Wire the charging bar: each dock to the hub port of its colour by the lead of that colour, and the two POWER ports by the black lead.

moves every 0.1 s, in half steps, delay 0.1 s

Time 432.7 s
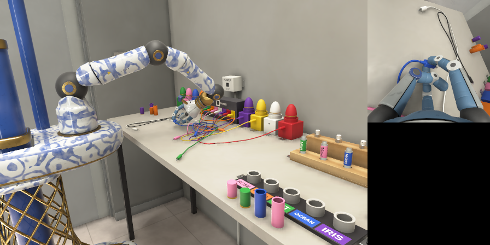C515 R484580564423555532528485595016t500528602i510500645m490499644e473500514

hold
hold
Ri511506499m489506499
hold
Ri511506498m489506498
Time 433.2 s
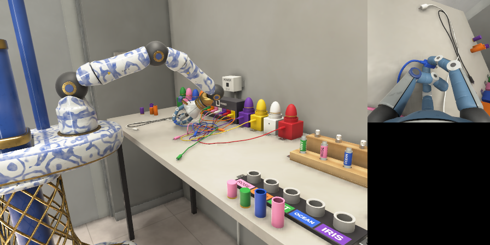C515 R484581564423555531528485595017t500528602i511500644m489500644e473500514

Ri511507500m489507500
Ri502505502m497505502
Ri498504503m501504504
Ri495502503m504502504
Rm504501502
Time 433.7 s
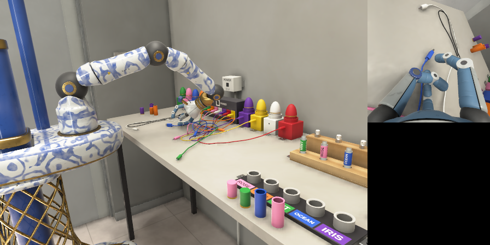C515 R484581564423555532528485595034t500528602i521510645m478510645e473500514

hold
hold
R506498498
R514494499500500494500
R514484499504496468500
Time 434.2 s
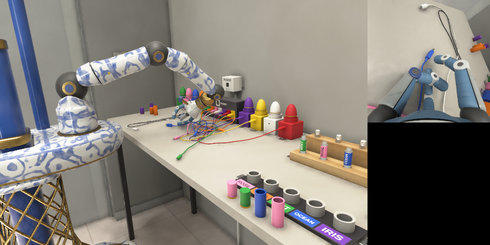C515 R486580564424556532528485595031t500528602i519510647m482510646e473500514

R506474498505492438500
R494472498506490424500
R488476499508490422500
R482486501508490422500
R476496501505492428500
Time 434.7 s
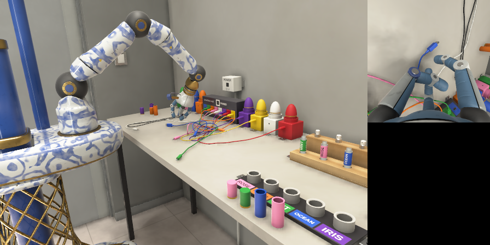C515 R486576564469589532504467594031t500528602i518510647m482510646e454467510

R480500501503494442500
R490504500502496460500
R498504500501498480500
hold
hold
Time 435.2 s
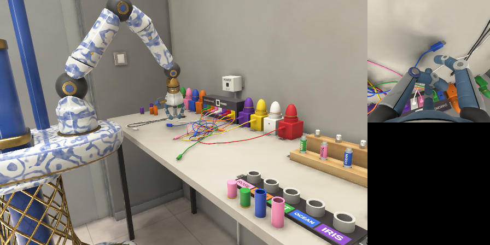C515 R484577565497594534490466594031t500528602i518510647m482510646e444457509

hold
R490502502500496500500
R482504505500488500500
R478504507500472500500
R482504507500456502500
R486508505500446502500
